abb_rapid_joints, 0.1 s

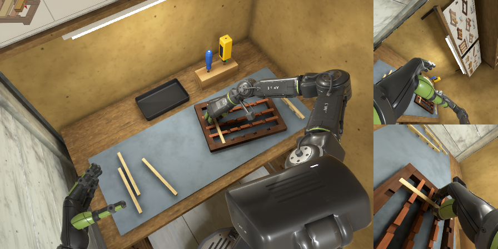R joints 40 80 -70 93 -61 30 110, 430 -401 32, 16 -4 -99, 60 80 6, 7, tips 15 37 124, 24 58 125, 7 59 125, -11 43 56, -22 42 51. L joints 36 14 15 128 86 -86 84, 387 107 479, -20 -98 8, -97 21 10, 96, tips 15 12 123, 21 -106 124, 4 -106 125, -13 -107 122, -28 -104 102. Torso joints 457. Base. Camera 95 140 1078, 35 -37 -86, -80 -60 -6
T_ROB_R: MoveAbsJ [40.4,79.7,-69.6,92.8,-61.5,30.2,109.6], vmax, fine, tool0;
T_ROB_R: g_MoveTo 7.1;
T_ROB_R: Set_thumb [14.8,36.5,123.9];
T_ROB_R: Set_index [23.5,58.4,125.0];
T_ROB_R: Set_middle [6.6,58.7,124.9];
T_ROB_R: Set_ring [-10.6,43.4,55.7];
T_ROB_R: Set_little [-22.2,42.1,51.0];
T_ROB_L: MoveAbsJ [36.2,13.6,14.7,128.5,85.6,-86.4,84.4], vmax, fine, tool0;
T_ROB_L: g_MoveTo 96.0;
T_ROB_L: Set_thumb [15.0,12.0,123.1];
T_ROB_L: Set_index [21.1,-105.7,124.2];
T_ROB_L: Set_middle [4.0,-106.2,125.3];
T_ROB_L: Set_ring [-12.6,-106.9,121.5];
T_ROB_L: Set_little [-28.2,-104.4,102.2];
Set_torso [456.8];
Set_base [0.0,0.0,0.0];

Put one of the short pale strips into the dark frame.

T_ROB_R: MoveAbsJ [40.4,79.5,-69.6,92.4,-61.3,30.3,109.3], vmax, fine, tool0;
T_ROB_R: g_MoveTo 0.0;
T_ROB_R: Set_thumb [14.8,40.0,122.9];
T_ROB_R: Set_index [23.0,55.9,124.5];
T_ROB_R: Set_middle [6.6,56.2,123.8];
T_ROB_R: Set_ring [-10.8,43.7,55.4];
T_ROB_R: Set_little [-21.8,42.1,51.1];
T_ROB_L: MoveAbsJ [36.3,13.6,14.6,128.4,85.5,-86.4,84.3], vmax, fine, tool0;
Set_base [-0.1,0.0,0.0];
